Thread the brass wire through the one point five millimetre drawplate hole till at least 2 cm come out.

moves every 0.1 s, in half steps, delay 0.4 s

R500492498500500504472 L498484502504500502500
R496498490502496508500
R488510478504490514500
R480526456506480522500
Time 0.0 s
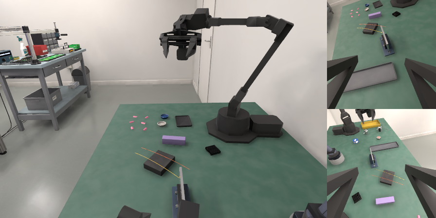C524 R510529412480551416403499523066 L501559287511560579592524469066

R472544438508472528500
R470560426512468532500
R470570420514468534500
R472576418516468534500
R477580416516468532500
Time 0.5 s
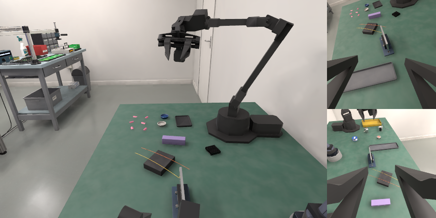C524 R508531409481551416402491517038 L502559287511560579592524469066

R482582418516466532500
R488586420518466532500
R494590426518468532500
R500592432520468532500
R504594438520468532500
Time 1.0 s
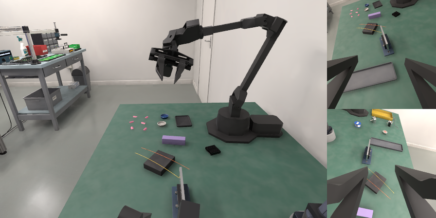C524 R503546393488556418405469493038 L502559287511560579592524469066

R508594444522468532500
R512596450522468532500
R514598456524468530500
R516596462522468528500
R516590468522470526500
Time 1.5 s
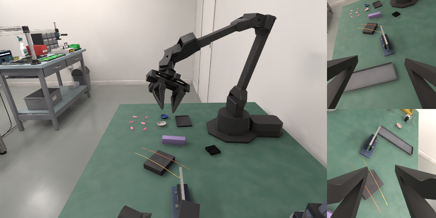C524 R502564379493565424419452466038 L502559287511560579592524469066

R516574476518474522500
R512554486514480516500
R508532492510488510500
hold
hold
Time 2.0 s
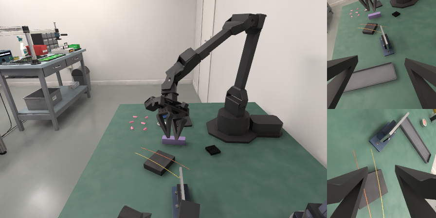C524 R504582372495574433438445444038 L502559287511560579592524469066

hold
R500500498500498502477
R500508492500502502500
R498518484504504504500
R494530470506504506500
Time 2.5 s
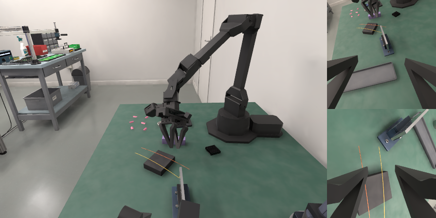C524 R506589370495578438446446436038 L502559287511560579592524469066

R488538460506504508500
R480542456506504510500
R474542458504504510500
R470536462502502510500
R468528468
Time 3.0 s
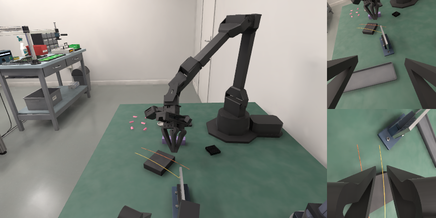C524 R506592369493579440446446435015 L502559287511560579592524469066

R472518476
R476508482
hold
hold
hold
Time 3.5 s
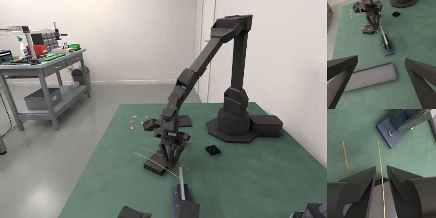C524 R502603362489582443447447434015 L502559287511560579592524469066

hold
R488488490498500504485
hold
hold
R490488492
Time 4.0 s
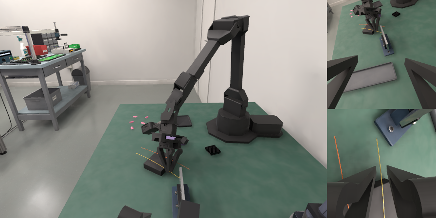C524 R501605361489582443446447434015 L502559287511560579592524469066

R488478492498500506500
R482460494496500506500
R478448490494494504500
R474446484494484500500
R468448480494474496500
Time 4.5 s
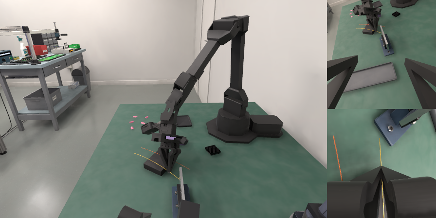C524 R501605361489582443447447434000 L502559287511560579592524469066

R466450476494468492500
R466454472494464492500
R466454468494462492500
R466454464494458494500
R470456458494456494500
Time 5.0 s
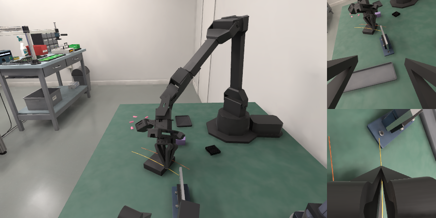C524 R499599359497581441452447430000 L502559287511560579592524469066

R474460456494456494500
R476464456492456492500
R482470456492454492500
R488474458492454492500
R494478460492456492500
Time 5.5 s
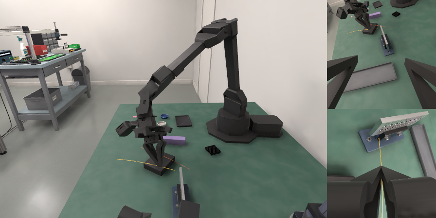C524 R494593353519579442468449420000 L502559287511560579592524469066

R500480462492456492500
R504482468494460494500
R504484474494466496500
R504484482494476498500
hold
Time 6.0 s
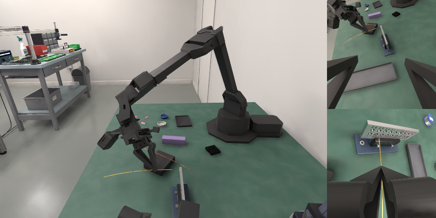C524 R492591346543574448488448416000 L502559287511560579592524469066

hold
hold
hold
hold
hold
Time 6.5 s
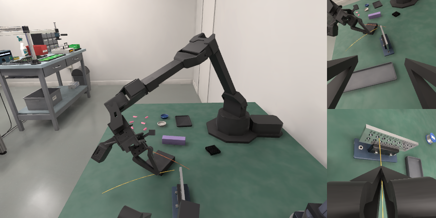C524 R494590343555571455500447415000 L502559287511560579592524469066

hold
hold
hold
hold
hold
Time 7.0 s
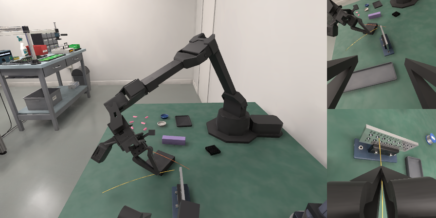C524 R494590343555571455500447415000 L502559287511560579592524469066

hold
hold
hold
R498496488498500506500
R502506484498504508500
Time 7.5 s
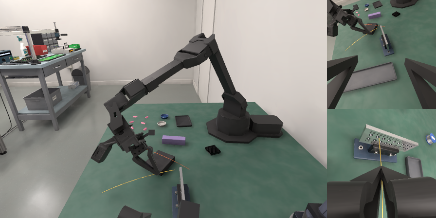C524 R494590343555571455500447415000 L502559287511560579592524469066

R502506478496506514500
R504498474494508518500
R504488476492508520500
R504478478492508520500
R506476482
R508474488
R508472490
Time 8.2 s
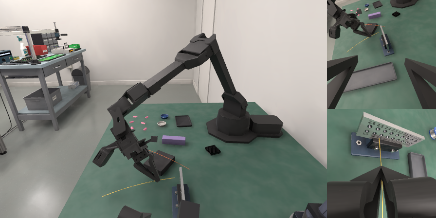C524 R494595341550573454499447415000 L502559287511560579592524469066

R506470492
R504470492
hold
hold
hold
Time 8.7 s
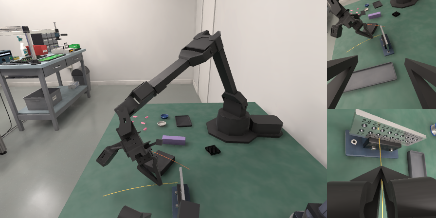C524 R496596340545575452499446416000 L502559287511560579592524469066

R500472492
R502472492
R502474492
hold
R502472490
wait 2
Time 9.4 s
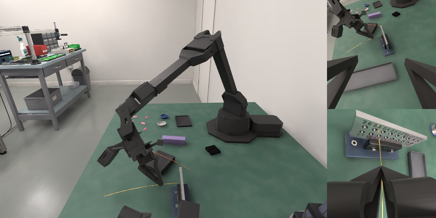C524 R496596340545575452499446416000 L502559287511560579592524469066

R502470492
R504470492
R508470492
R510470492
R512470492
R512470494
R514470494
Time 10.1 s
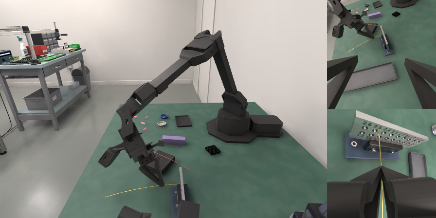C524 R497597339545575452499446416000 L502559287511560579592524469066

R516470494
R518470494
R520470494
R522470494
R522472492
